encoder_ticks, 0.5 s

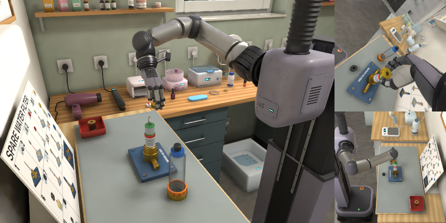R joints 141 62 44 107 -38 -64 -59, 427 -155 213, -1 -1 -100, 7 100 -1, 27, tips 13 18 104, 21 58 105, 6 59 105, -8 36 47. Torso joints 790. Base. Camera 652 501 533, -33 -83 -45, -93 37 -1
3651,2752,2548,3270,1614,1323,1373,27,13,18,104,21,58,105,6,59,105,-8,36,47,790,0,0,2048

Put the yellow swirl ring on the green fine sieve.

3581,2646,2583,3183,1667,1359,1348,13,14,37,99,19,49,103,5,49,102,-8,35,47,790,0,0,2048
